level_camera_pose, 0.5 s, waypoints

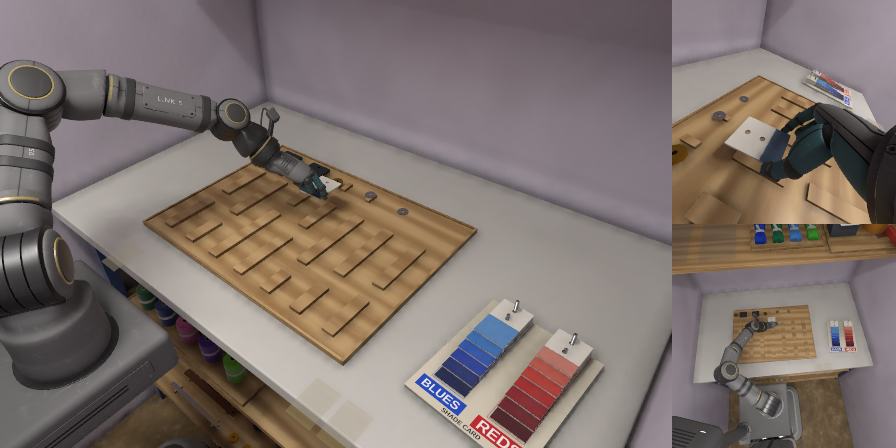R -69 568 835, 30 90 32, 75 -1 -67, 33, tips 13 8 104, 13 69 106, 5 38 53. Base. Camera 651, -2 62 79, 100 4 0
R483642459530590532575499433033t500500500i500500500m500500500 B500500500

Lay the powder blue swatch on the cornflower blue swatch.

R508642432532589532573499431017t502516499i500484498
